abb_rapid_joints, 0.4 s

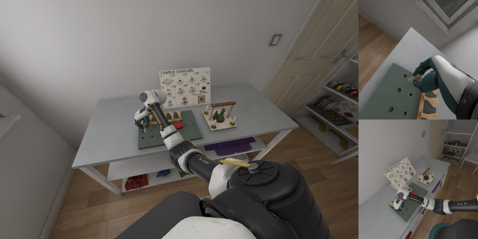R joints 40 4 78 37 -97 -54, 583 -167 117, 0 0 -100, 46 89 0, 6, tips 15 35 124, 24 56 125, 7 57 125, -10 40 61, -21 40 55. Torso joints 361. Base. Head -36 45. Camera 73 -50 683, 56 -42 -72, -59 -81 2
MoveAbsJ [40.4,4.3,78.1,36.6,-96.9,-53.7], vmax, fine, tool0;
g_MoveTo 6.4;
Set_thumb [14.8,35.2,123.5];
Set_index [23.6,55.8,125.2];
Set_middle [6.5,57.3,125.1];
Set_ring [-9.6,40.1,60.8];
Set_little [-21.1,39.8,55.3];
Set_torso [360.8];
Set_base [0.0,0.0,0.0];
Set_head [-35.9,44.6];

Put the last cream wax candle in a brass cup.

MoveAbsJ [38.0,18.8,85.4,43.8,-94.1,-38.5], vmax, fine, tool0;
g_MoveTo 0.0;
Set_thumb [15.3,41.1,121.7];
Set_index [22.8,52.7,124.0];
Set_middle [6.2,53.8,123.3];
Set_ring [-9.6,40.6,58.1];
Set_little [-21.1,40.4,53.0];
Set_base [0.0,-0.1,0.0];
